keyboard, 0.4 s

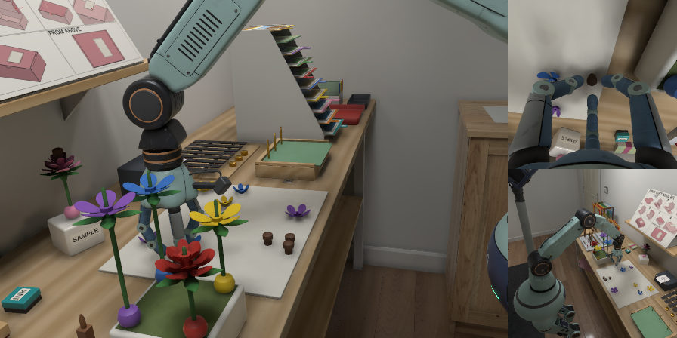R -156 385 662, 0 100 0, -64 0 -77, 31, tips 0 -24 146, 20 12 147, -20 12 147. Base. Camera 1236, -3 36 93, 100 7 0

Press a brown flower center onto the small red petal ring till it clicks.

> a1 f20 w1
